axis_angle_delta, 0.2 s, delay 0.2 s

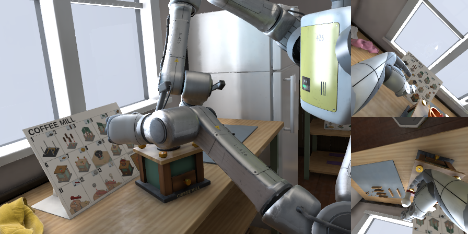R 480 -189 238, 21 -97 -7, 1 7 -100, 51, tips 11 5 134, 16 97 135, 7 47 80, -11 43 71. L 642 62 284, 5 -97 -24, -100 -5 0, 16, tips 15 -28 135, 17 -74 135, 7 -47 80, -11 -43 71. Base. Camera 514 845 473, 0 -97 -23, -100 2 -8

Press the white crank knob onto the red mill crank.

right position: -1.3 6.2 4.2; rotation: -0.90 -0.37 0.22 0.1; gripper: 5.1; thumb: 0.0 0.1 0.0; index: 0.0 0.0 0.0; middle: 0.0 0.0 0.0; ring: 0.0 0.0 -0.1
left position: 0.0 0.1 0.0; rotation: 1.00 0.08 -0.03 0.1; thumb: 0.0 0.0 0.0; index: 0.0 0.0 0.0; middle: 0.0 0.0 -0.1; ring: 0.0 0.0 0.0
base: 0.0 0.0 0.0
